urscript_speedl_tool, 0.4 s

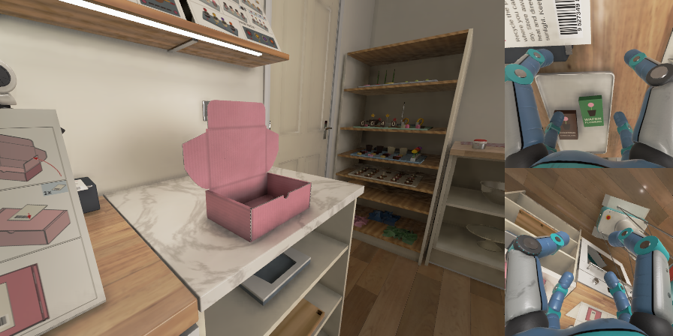R 304 -28 138, -1 100 -1, -79 -1 -61, 61, tips 0 -38 123, 38 0 123, 0 37 123, -37 0 123. L -503 142 427, 0 100 0, 100 0 -3, 101, tips 0 57 123, 58 0 123, 0 -57 123, -58 0 123. Base. Head 24 14. Camera 257, 0 24 97, 100 0 0

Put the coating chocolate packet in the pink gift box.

speedl(in_tool([0.000, 0.000, 0.000, 0.00, 0.00, 0.00]), a=5) # right
rq_move(130) # right
set_thumb([0.000, 0.000, 0.000]) # right
set_index([0.000, 0.000, 0.000]) # right
set_middle([0.000, 0.000, 0.000]) # right
set_ring([0.000, 0.000, 0.000]) # right
speedl(in_tool([-0.095, -0.221, 0.045, 0.02, 0.00, 0.00]), a=5) # left
rq_move(50) # left
set_thumb([0.000, 0.000, 0.000]) # left
set_index([0.000, 0.000, 0.000]) # left
set_middle([0.000, 0.000, 0.000]) # left
set_ring([0.000, 0.000, 0.000]) # left
set_base([0.000, 0.000, 0.000])
set_head([0.00, 0.00])
